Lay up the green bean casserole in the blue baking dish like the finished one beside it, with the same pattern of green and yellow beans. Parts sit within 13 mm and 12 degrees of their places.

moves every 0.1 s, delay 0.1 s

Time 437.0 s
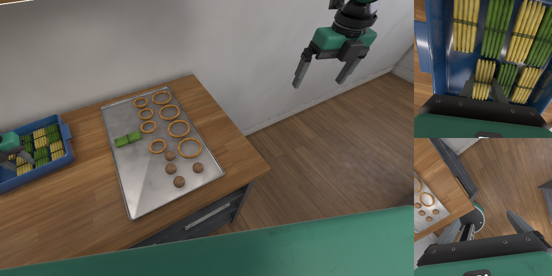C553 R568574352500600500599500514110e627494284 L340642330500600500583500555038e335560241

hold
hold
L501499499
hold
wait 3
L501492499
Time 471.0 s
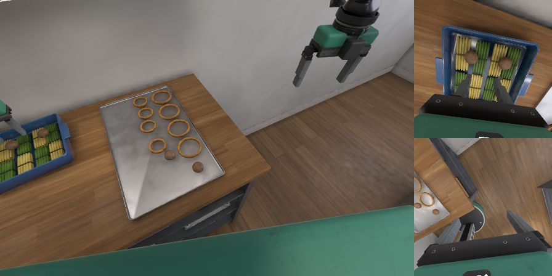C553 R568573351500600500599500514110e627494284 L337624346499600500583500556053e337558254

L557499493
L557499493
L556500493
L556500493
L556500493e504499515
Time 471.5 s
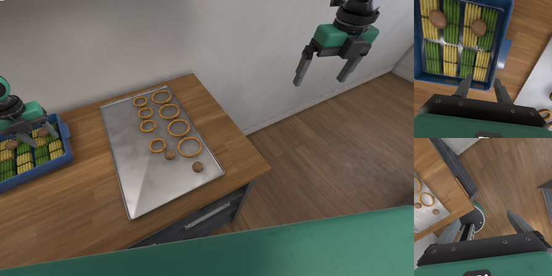C553 R568573352500600500599500514110e627494283 L369623342499600500583501556053e337557256

L556499493e506497520
L557499493
L556499493
L556499493
L556500492
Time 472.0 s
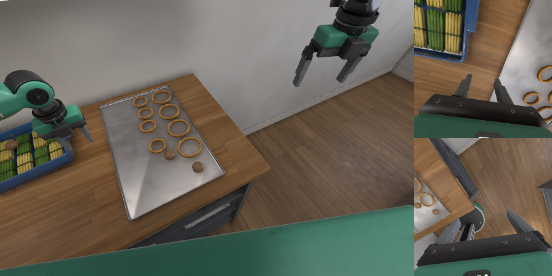C553 R568573351500600500599500514110e627494283 L396624339499600500583501556053e340557264

L556500492e515502532
L555499493e518499535
L555499493
L555500493
L556499493
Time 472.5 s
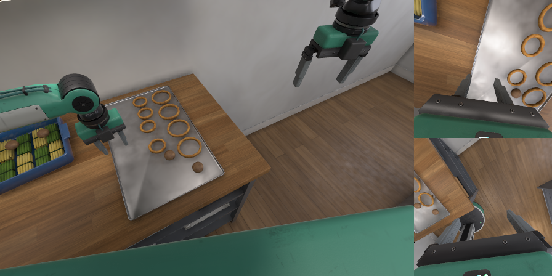C553 R568573351500600500599500514110e626494283 L429624335499600500583501556053e352558286

L556499492e531503539
L556499492e535502539
L555500493e536503537
L555500493e540504536
L555499493e542503534
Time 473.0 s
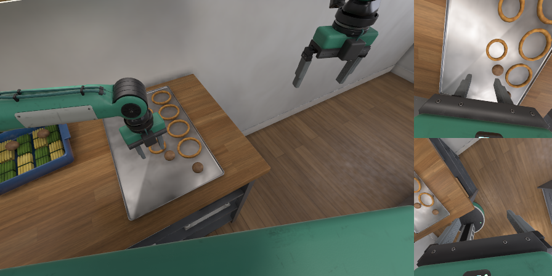C553 R568574351500600500599500514110e626493283 L456624332499600500583501556053e366560302

L555500493
L553503492
L547508493
L537513495
L523517496
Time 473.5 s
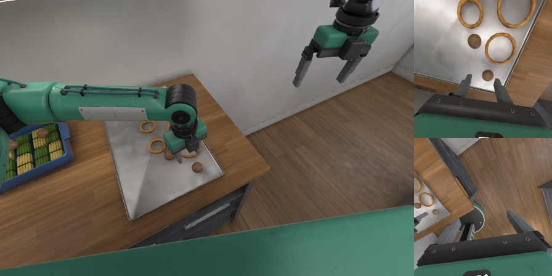C553 R568574351500600500599500514110e626494283 L483627329499600500583501556053e390563318

L511517497
L503511498
L501505499e502501501
hold
hold
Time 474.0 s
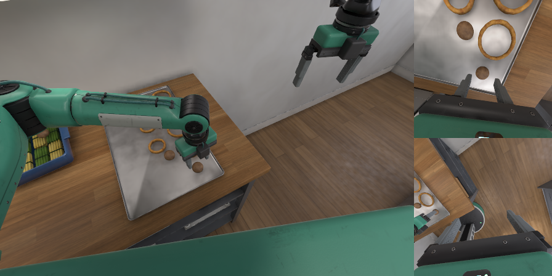C553 R568573351500600500599500514110e626493283 L488633329499600500583500556053e397567321

hold
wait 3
L498500498
L497500498
hold
hold
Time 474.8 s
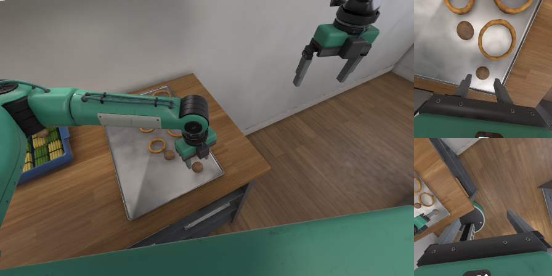C553 R568573351500600500599500514110e626494283 L488633328499600500583500556053e397567321

hold
L499507499500500499497
L499515499
L498520499500500500497
L499518499
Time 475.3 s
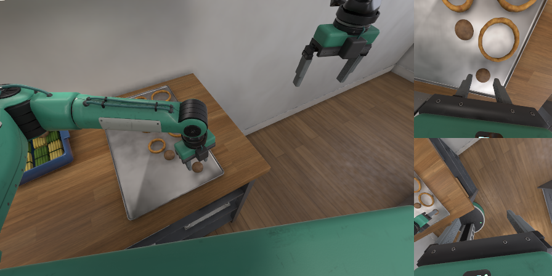C553 R568573351500600500599500514110e626494283 L488637328500600500583500556047e396569320

L500514499500500500497
L500509499
L499504499500500499497
hold
L499499499500500500497
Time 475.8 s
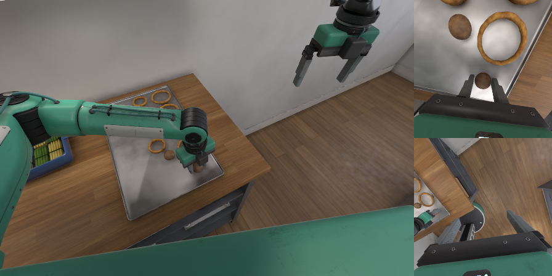C553 R568573351500600500599500514110e626494283 L487643328500600500583500556041e397573320

hold
L500497499500500500497
L500489499
L498478499
L493468499e493480500
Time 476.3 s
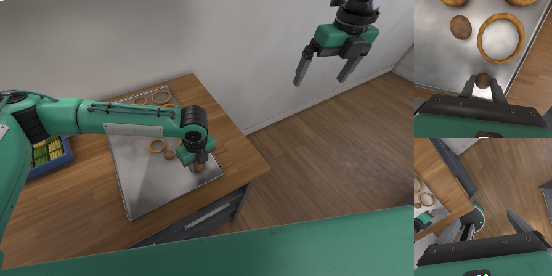C553 R568573351500600500599500514110e626494283 L488640328500600500583500556036e397572320

L487463500e488475498
L472465501
L457473502
L448484504
L444493504
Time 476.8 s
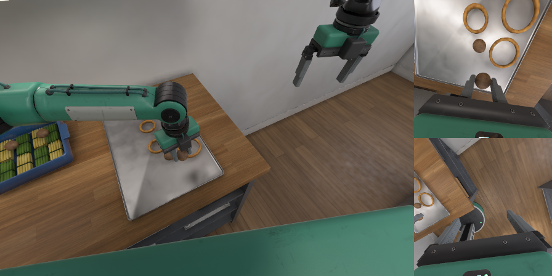C553 R568573351500600500599500514110e626494283 L474624330500600500583500556036e385562316

L444498504e456493468
L444499504
L444499504
L444499504
L444500504
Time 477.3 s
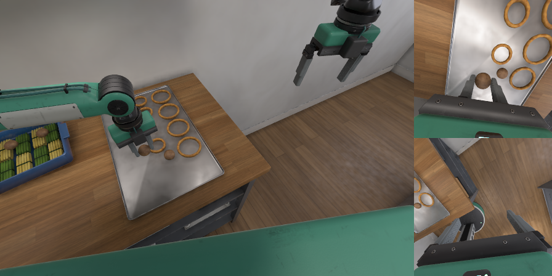C553 R568573351500600500599500514110e626494283 L441623333501600500583500556036e357558293

L444500504501500501500e472497462
L444499504e474494462
Re498500503 L444499504e478495464
L444499504e481498465
L444498505
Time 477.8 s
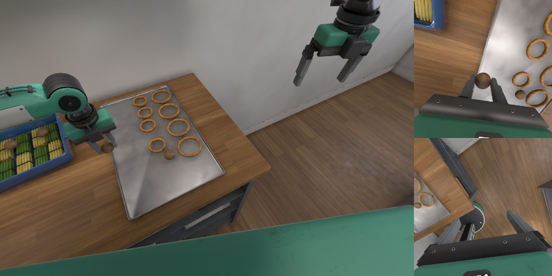C553 R568573351500600500599500514110e627494283 L414623335500600500583500555036e346557276

L445500504
L445499504
L445499504
L445499504e493497478
L445500504e495496483
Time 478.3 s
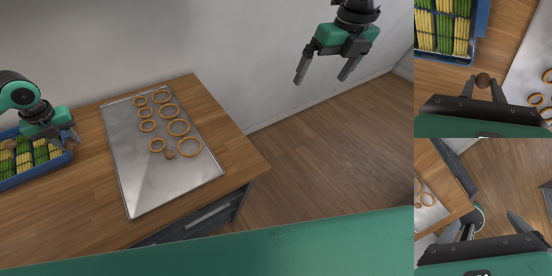C553 R568572352500600500599500514110e627494283 L384622338500600500583500555036e338557259

L446501504
L452503504
L460505503
L471509501
L482511500
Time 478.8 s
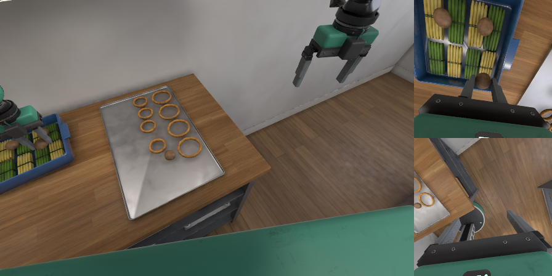C553 R568573352500600500599500514110e627494284 L359626340500600500583500556036e336557251

L492509500
L499504500
L501500500
L501499499
hold
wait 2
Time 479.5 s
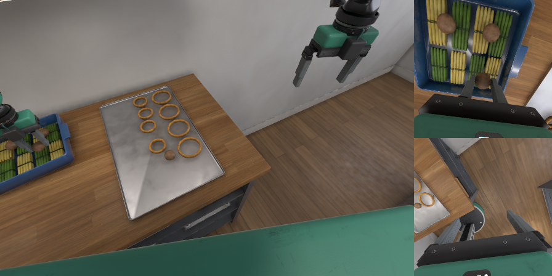C553 R568573352500600500599500514110e627494284 L355629340500600500583500556036e336558251

hold
L502498500
hold
hold
L501499499
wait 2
L501507498
L501514497
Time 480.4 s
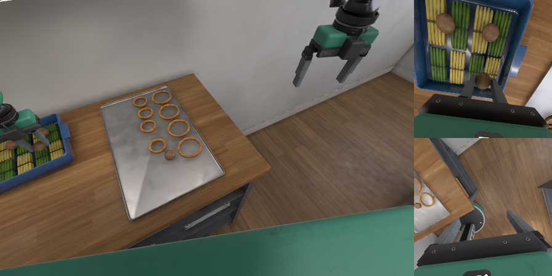C553 R568573352500600500599500514110e627494284 L356629341500600500583500556036e336559251

L500517498
L500516499
L500513499
L501509499500500500508
hold
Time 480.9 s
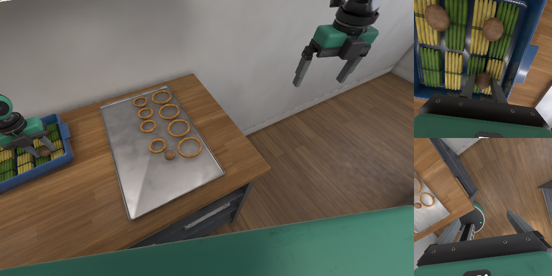C553 R568573352500600500599500514110e627494283 L356637340500600500583500556036e337560252

hold
hold
hold
L500499499
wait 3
L501489499
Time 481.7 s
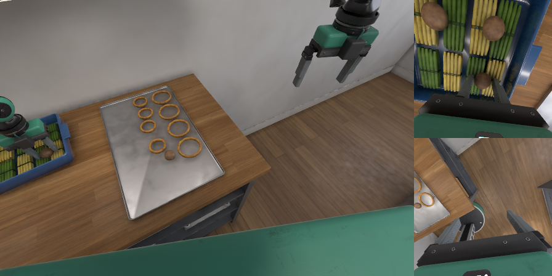C553 R568573352500600500599500514110e627494283 L356638340500600500583500556044e337561252

L502478499e499492498
L509469499e500491501
L519468499500499500504e500492502
L535476500500496500500e502495509
L547485500500493500500e504496517
